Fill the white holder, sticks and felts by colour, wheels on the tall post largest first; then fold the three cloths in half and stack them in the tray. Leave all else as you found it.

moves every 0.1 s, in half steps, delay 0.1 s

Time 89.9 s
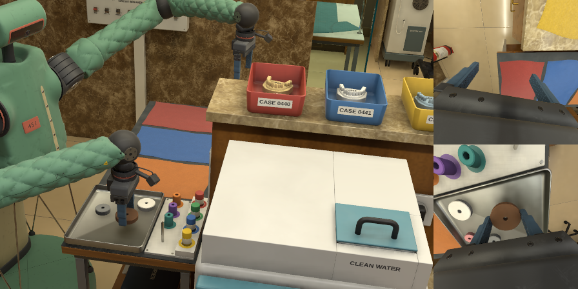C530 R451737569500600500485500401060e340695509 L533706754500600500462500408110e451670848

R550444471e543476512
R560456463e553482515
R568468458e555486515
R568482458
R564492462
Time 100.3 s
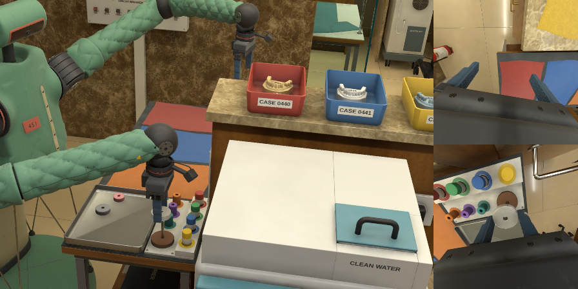C530 R475726556500600500485500401051e356688514 L533706754500600500462500408110e451670848

R500508496
hold
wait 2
R498498500
R498500500
R498502498
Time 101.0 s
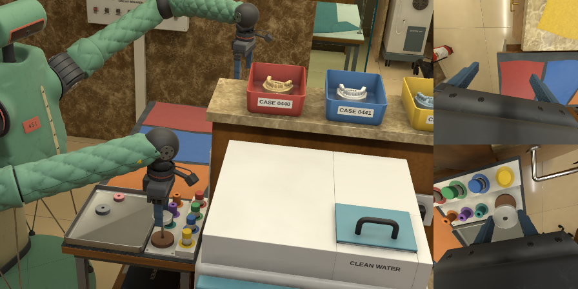C530 R476728555500600500485500401051e356689514 L533706754500600500462500408110e451670848

R498504498
R498506500
R498508500
R498510500
R498512498
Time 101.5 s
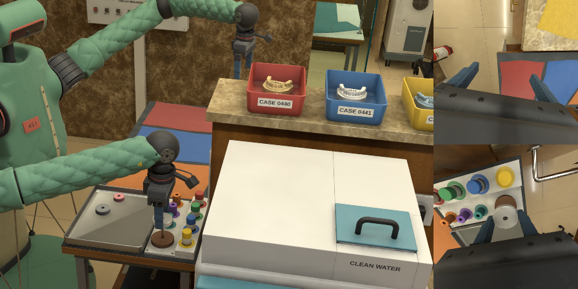C530 R476730555500600500485500401051e357690514 L533706754500600500462500408110e451670848

R496512498
R496514500
R498518500
R498520500
R498522500e510504503
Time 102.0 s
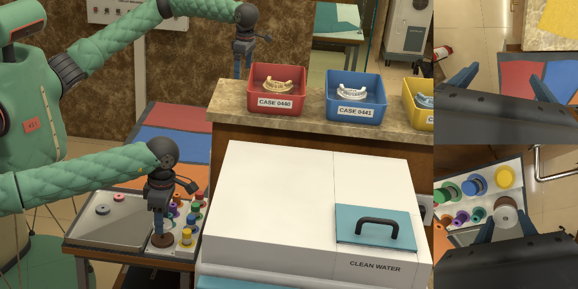C530 R476735555500600500485500401051e356692513 L533706754500600500462500408110e451670848

R498522500e510504503
R498520500
R496522500
R498518498
R498514498
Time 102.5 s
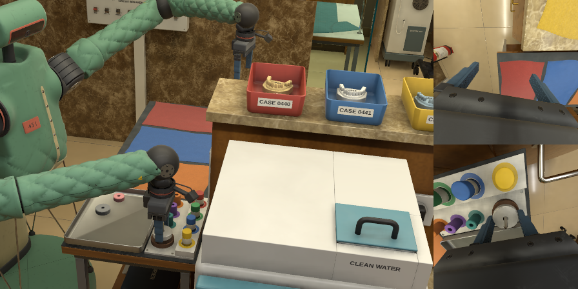C530 R476740555500600500485500401051e356694513 L533706754500600500462500408110e451670848

R498508500
R496504500
hold
hold
R498504500500500500513
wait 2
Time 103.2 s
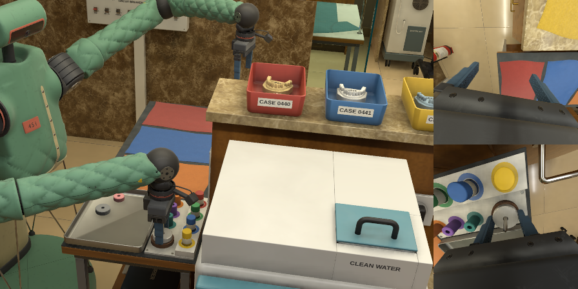C530 R476742555500600500485500401051e356695513 L533706754500600500462500408110e451670848

hold
hold
hold
hold
hold
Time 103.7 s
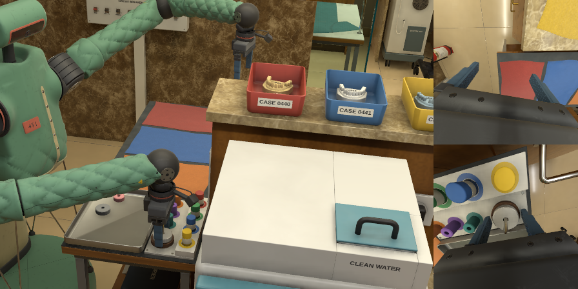C530 R476743555500600500485500401064e356695513 L533706754500600500462500408110e451670848

hold
R496492498
R494484500
R488470501
R478462505500500500496
R463460512
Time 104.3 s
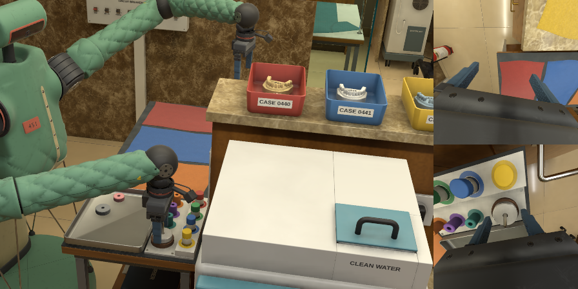C530 R475740555500600500485500401064e355694513 L533706754500600500462500408110e451670848

R449466521
R438476533e468494492
R434488542e468496492
R429496550e468500492
R429502552502500500496e470508492
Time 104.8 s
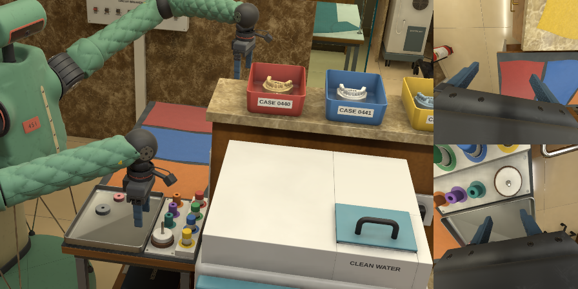C530 R460733563501600499485499401060e347692511 L533706754500600500462500408110e451670848

R427506554e474508495
R427508556e476508495
R429508556e478508495
R429510556e482506497
R435514550e484506497
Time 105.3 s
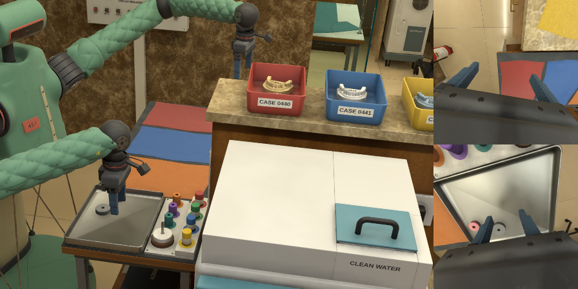C530 R444735576501600500485500401056e337693509 L533706754500600500462500408110e451670848

R441520545e486506497
R456528534
R471532522
R483532511
R492528504
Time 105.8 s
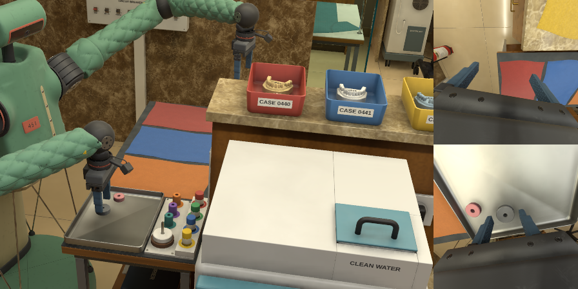C530 R431743587501600500485500401056e332695508 L533706754500600500462500408110e451670848

R496520500
R498512500
hold
hold
hold
